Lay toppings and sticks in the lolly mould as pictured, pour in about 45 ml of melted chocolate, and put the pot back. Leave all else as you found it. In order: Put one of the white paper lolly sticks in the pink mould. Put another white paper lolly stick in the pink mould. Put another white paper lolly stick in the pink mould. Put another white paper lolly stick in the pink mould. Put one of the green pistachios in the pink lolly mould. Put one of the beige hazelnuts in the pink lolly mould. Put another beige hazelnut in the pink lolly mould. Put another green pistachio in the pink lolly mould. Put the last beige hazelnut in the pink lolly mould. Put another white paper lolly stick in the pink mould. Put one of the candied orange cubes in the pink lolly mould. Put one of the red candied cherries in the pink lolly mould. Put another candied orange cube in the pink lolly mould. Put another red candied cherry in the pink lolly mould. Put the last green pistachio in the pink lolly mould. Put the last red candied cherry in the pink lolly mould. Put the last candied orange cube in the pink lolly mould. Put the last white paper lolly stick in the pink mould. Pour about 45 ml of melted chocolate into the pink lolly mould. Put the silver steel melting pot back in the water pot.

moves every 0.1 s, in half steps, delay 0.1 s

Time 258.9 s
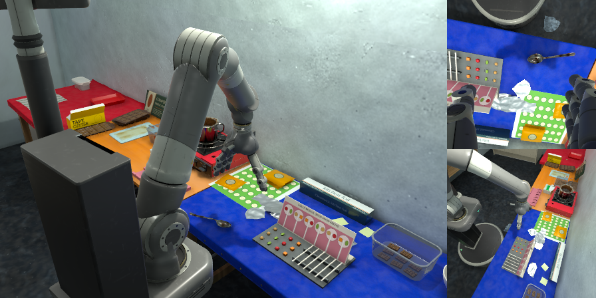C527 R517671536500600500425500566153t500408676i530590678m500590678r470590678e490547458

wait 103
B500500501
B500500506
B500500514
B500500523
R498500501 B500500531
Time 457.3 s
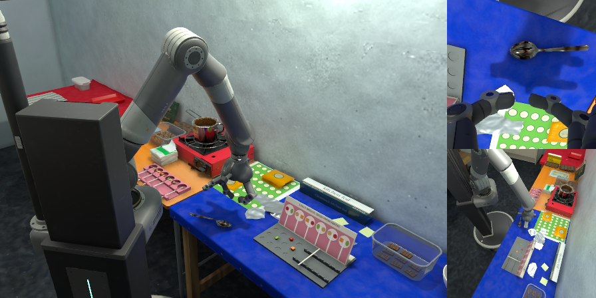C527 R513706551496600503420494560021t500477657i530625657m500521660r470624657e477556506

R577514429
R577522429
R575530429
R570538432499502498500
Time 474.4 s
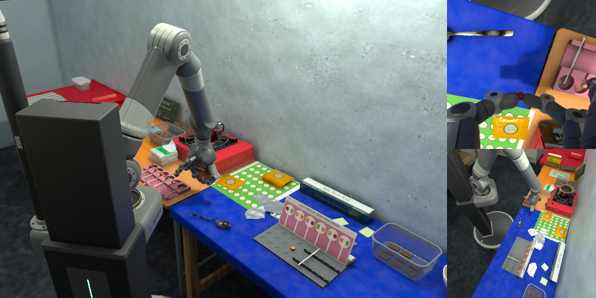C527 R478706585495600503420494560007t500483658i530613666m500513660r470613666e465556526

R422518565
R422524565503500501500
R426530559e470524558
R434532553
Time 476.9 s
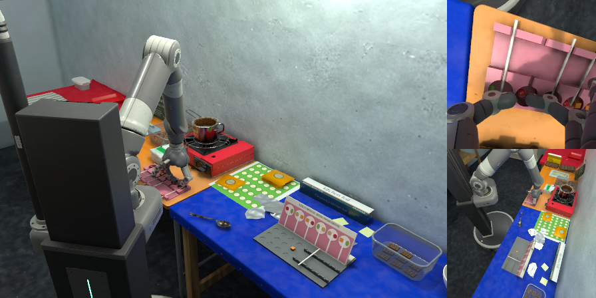C527 R451722608494600504420493559016t500479658i530615665m500518660r470615665e454569552

Ri500507494r500507494
Rr500505496
Ri500503498
hold
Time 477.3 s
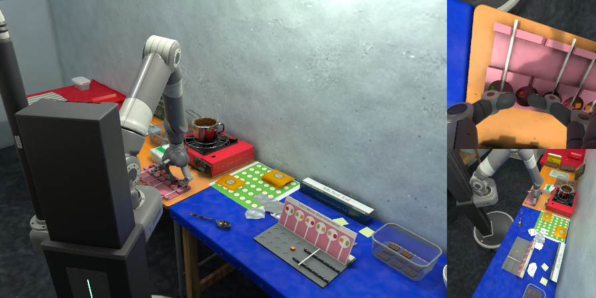C527 R451722608494600504420493559019t500478658i530624657m500520661r470624657e454569552

hold
R502482499
R507464492t500498500m500502500
R527456474
R549458455
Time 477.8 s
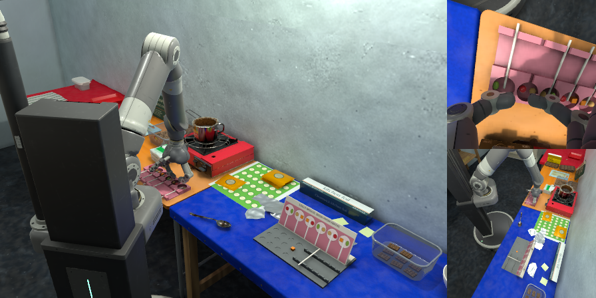C527 R452716606495600504420493559020t500478658i530625657m500521661r470625657e454566549

R563460442
R569462435
R573470430498502501500
R574480428
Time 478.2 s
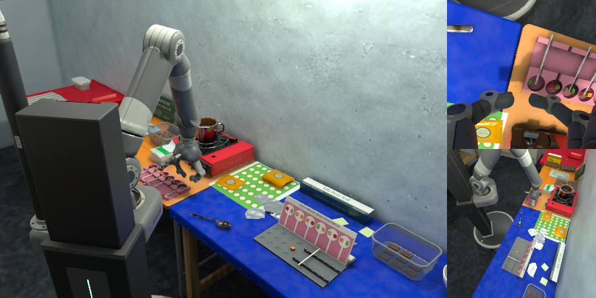C527 R466708593495600505420493559022t500476658i530625657m500522661r470625657e459558536

R576490427497502499500
R577496429
R577498429499502498500
R577500429
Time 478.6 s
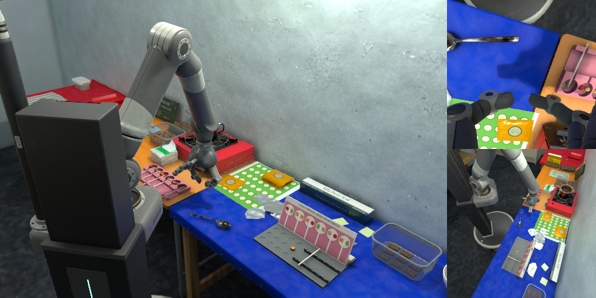C527 R483706577495600504420493560022t500476658i530625657m500522661r470625657e465555524

R576500427497502499500
R576500427
R576500427499502498500
R576502427
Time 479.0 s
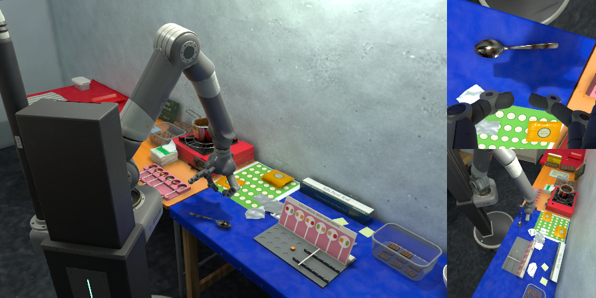C527 R500705561495600504421494561022t500476658i530625657m500522661r470625657e471554514

R577500429497502499500
R577500429497502499500
R577500429499502498500
R577500429
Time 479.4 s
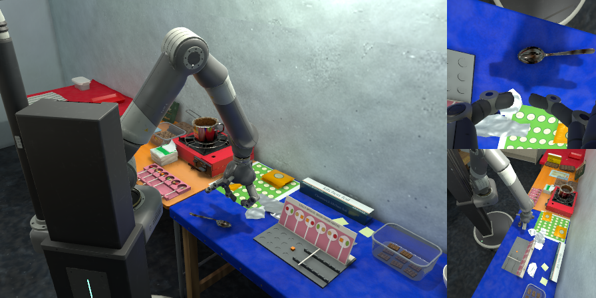C527 R517706544496600503422495562022t500476658i530625657m500522661r470625657e477556505

R576502427499502498500
R577502429499504498500
R576508427
R576516427
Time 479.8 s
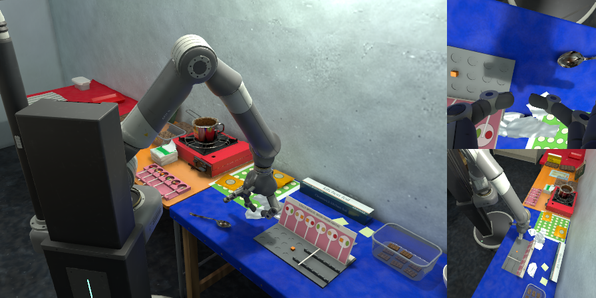C527 R535706528496600503423495563022t500476658i530625657m500522661r470625657e483559496

R575524429497502499500
R572530433
R568538437
R561540442
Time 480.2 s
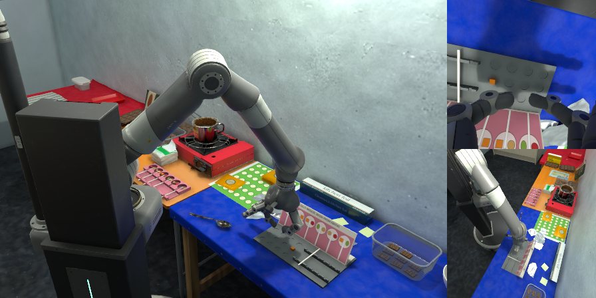C527 R551712513496600502423496564022t500476658i530625657m500522661r470625657e493566489

R544532457
R528522471
R514510487
hold
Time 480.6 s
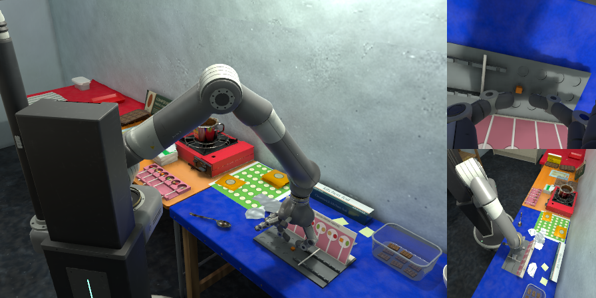C527 R560718504496600502424496564022t500476658i530625657m500522661r470624657e500575484

hold
hold
R498514501
R498526501
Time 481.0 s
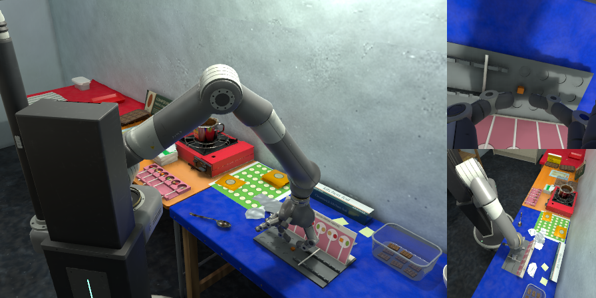C527 R560719504497600502423496564022t500476658i530625657m500522661r470625657e500575484

R500528500
R500522500501500497500
R498514501
hold
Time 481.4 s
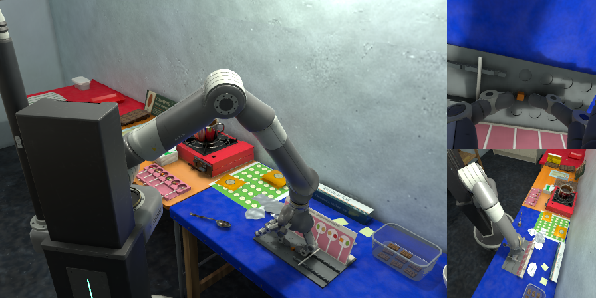C527 R560724504497600502423496564022t500476658i530625657m500522661r470625657e502578484

hold
Rt500505500m500495499
Rt500506500m500494499
hold
Rt500504500m500495500
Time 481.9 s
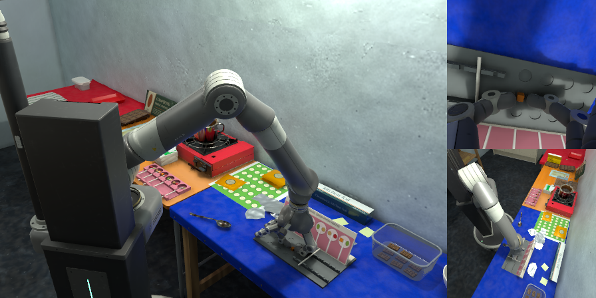C527 R560725504498600502423497564016t500479658i530625657m500518660r470625657e503578484

Rt500503500m500495500
Rt500503500
Rt500499499m500499499
Rt500501498i500497503m500496497r500496503
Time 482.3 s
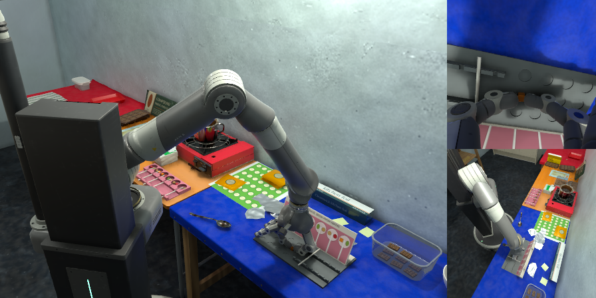C527 R560725504498600503423497564008t500483658i530625657m500514660r470625657e503578484

Rt500503497i500493506m500492495r500493506
Rt500505497i500493506r500493506
Rt500506498i500492506m500492497r500492506
Ri500492506r500492506
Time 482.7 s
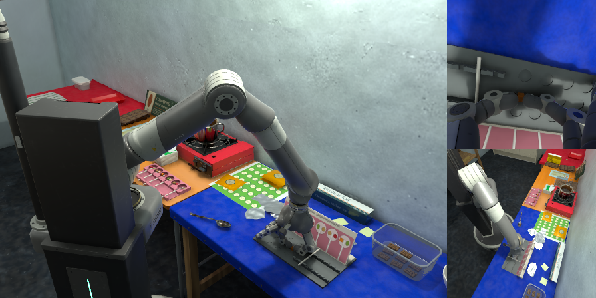C527 R560725504498600503423497564007t500483657i530618662m500512659r470618663e503578484

R500498500i500492506r500492506
R500492500t500506497i500492505m500491496r500492505
R501484497i500492505r500492505
R500476500i500493505r500492505
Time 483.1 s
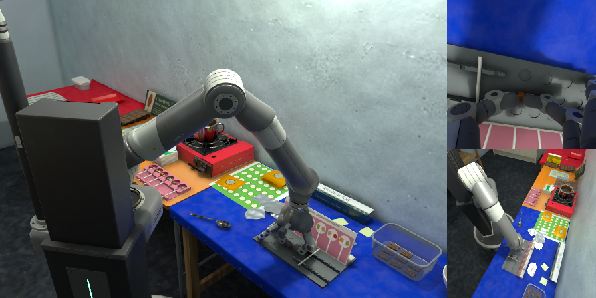C527 R560723504498600503424496564006t500484657i530609669m500512660r470608669e502578484

R500472500i500492504r500492505
R500472500i500495503r500493504
R500478500i500499500r500496502
R500488500i500498501r500498501
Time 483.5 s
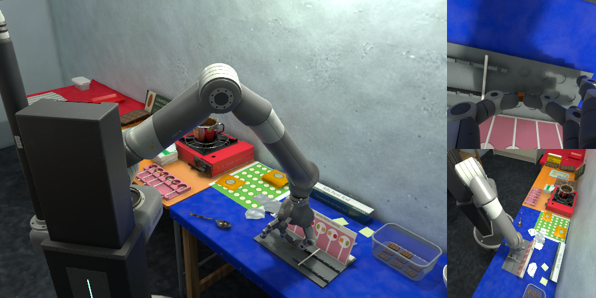C527 R560718504498600503423497564006t500484657i530601674m500512660r470600675e500574483

hold
Rr500498501
hold
R497498504
R488490512
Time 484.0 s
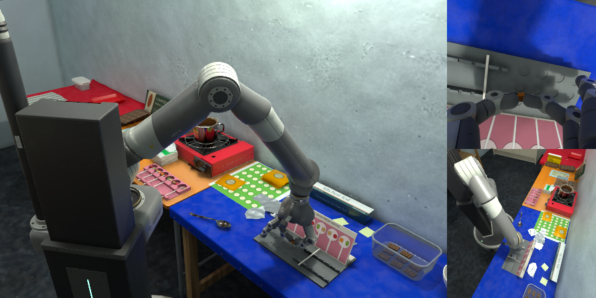C527 R560717504498600503423497564006t500484657i530599675m500512660r470598675e499573483

R474482525
R455472541
R442466556
R431466565
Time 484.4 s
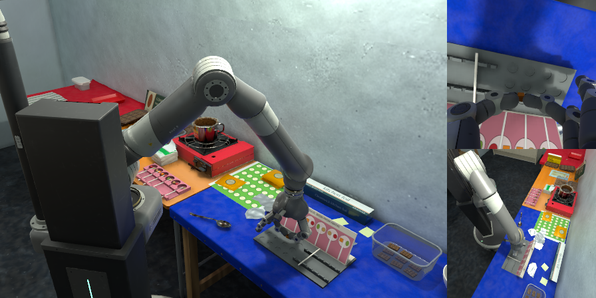C527 R554713509498600503424497564006t500484657i530599675m500512660r470597676e495569486

R426472568499500503500
R427478570499498503500
R426484572501498502500
R423492571501498502500
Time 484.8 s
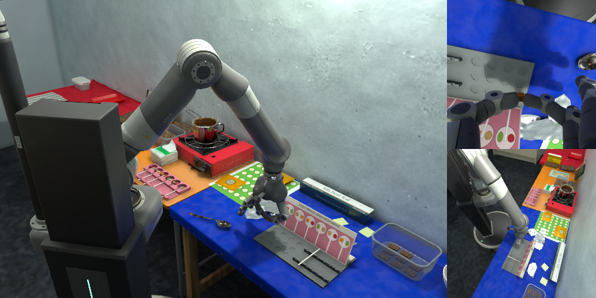C527 R538707525498600502423497564006t500484657i530599675m500512660r470597676e485560494

R423498571501498502500
R424500573502498504500
R424498573
R423500571501498502500
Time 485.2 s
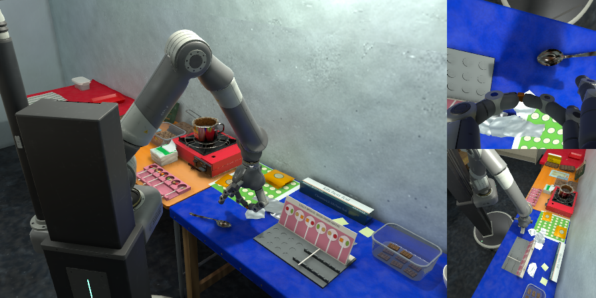C527 R521706541497600503422496563006t500484657i530599675m500512660r470597676e479556502

R421500572
R424500573501498502500
R424500573
R424500573501498502500
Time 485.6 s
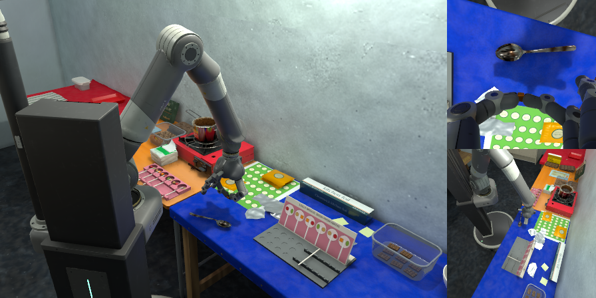C527 R504705557496600503422495562006t500484657i530599675m500512660r470597676e473555511

R423500571
R423500571503498501500
R423502571
R425506571501498502500
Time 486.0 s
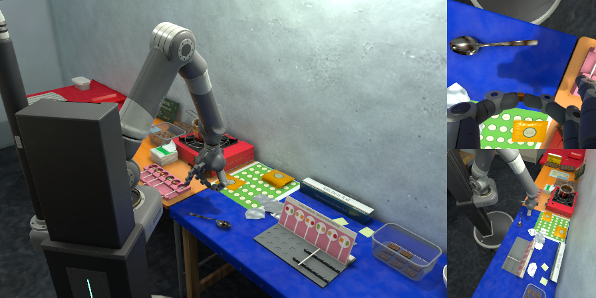C527 R487705573495600503421494561006t500484657i530599675m500512660r470597676e467555521

R426512572501496502500
R426518572
R426524568
R431530565
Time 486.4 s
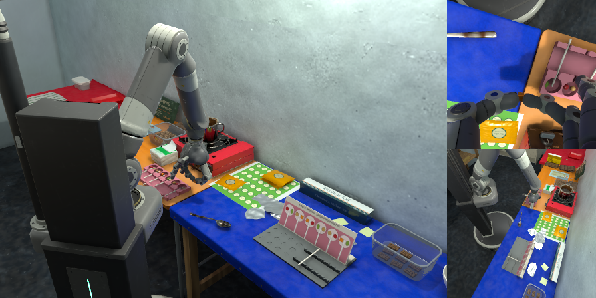C527 R470708589495600503420494560006t500484657i530599675m500512660r470597676e462558532

R438532560
R452526544
R469518528
R486508513
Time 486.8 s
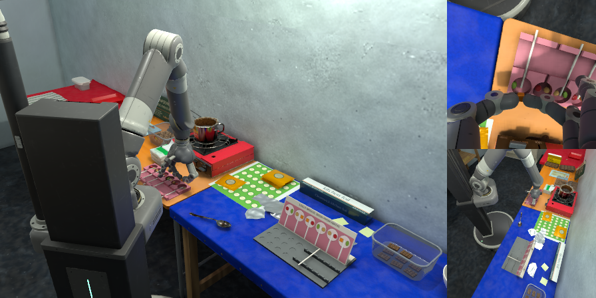C527 R457715602495600503420494560006t500484657i530599675m500512660r470597676e457564545

hold
hold
hold
R498512501
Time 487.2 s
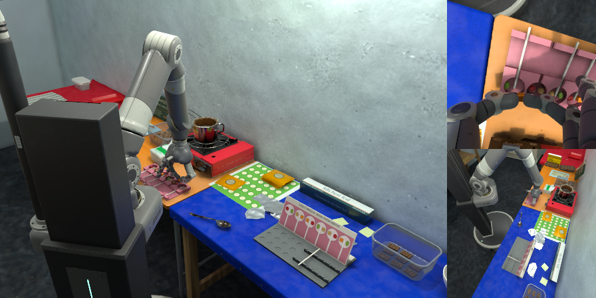C527 R455716604495600504420493560006t500484657i530599675m500512660r470597676e456565546

R497524499
R499528498
R500522500
R500512500
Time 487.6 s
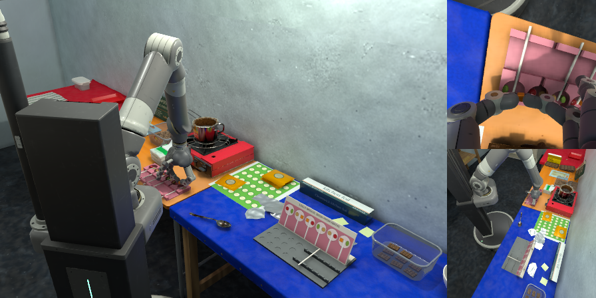C527 R454720604494600504420493560006t500484657i530599675m500512660r470597676e457567549

Rt500504498i500499500m500494497r500499500
R500504500500500500500t500501499m500498499
Rt500499500i500501500m500501500r500499500
Rt500498500i500501500m500502500
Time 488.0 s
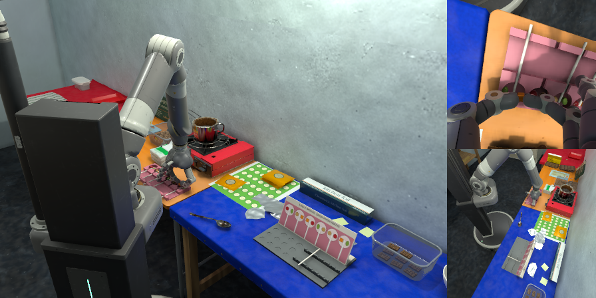C527 R454721604494600505420492559006t500483658i530598675m500513660r470598675e458568549

Rt500497500m500503500r500499501
Rt500495500m500504499r500498501
Ri500512493m500505500r500511494
Rt500498500i500518488r500516490
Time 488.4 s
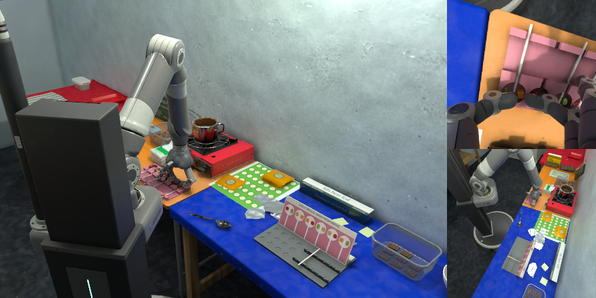C527 R455721604494600505420492559013t500480658i530599675m500516660r470598675e458568549

Ri500518488r500516490
Ri500514489r500517487
Ri500509493r500512491
R502500499i500505495
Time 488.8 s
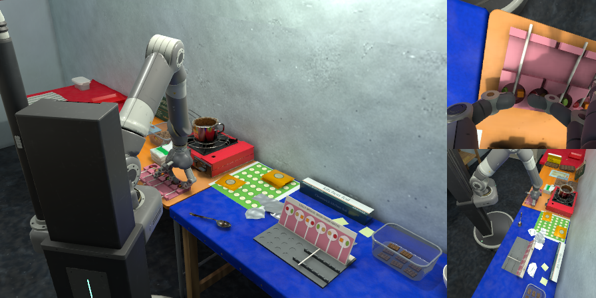C527 R454722604494600505420492559018t500478658i530619662m500519660r470616664e458568549

Ri500503497r500504497
hold
hold
R501482497
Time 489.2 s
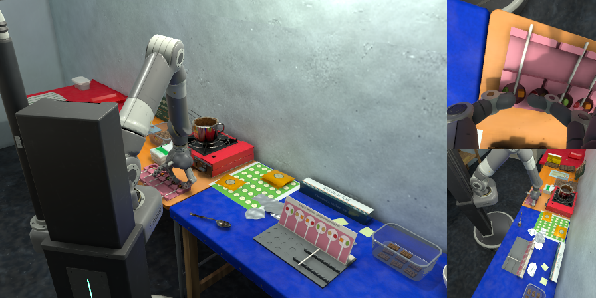C527 R455722604494600504420493560018t500478658i530624657m500520660r470625657e457568549

R507464492t500504500m500496500
R526458475t500505500m500495500
R545460455m500495500
R561458442501502502500t500501500i500500501m500498499r500499501
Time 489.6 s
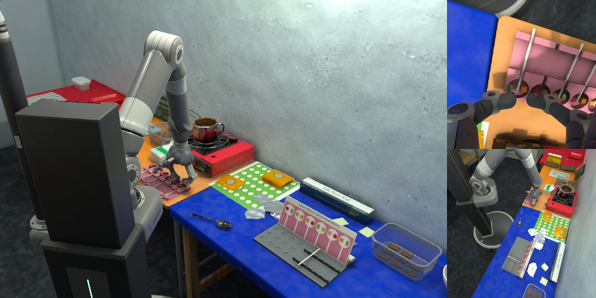C527 R457715601494600505420493559013t500481658i530624657m500517660r470625657e458564544

R569460435501504502500t500502499i500496504m500495498r500497503
R571470431t500499500i500499500m500499500r500499500
R573482430498504501500t500502499i500498501m500496499r500499501
R575490429501506502500t500501500i500503497m500500501r500502498
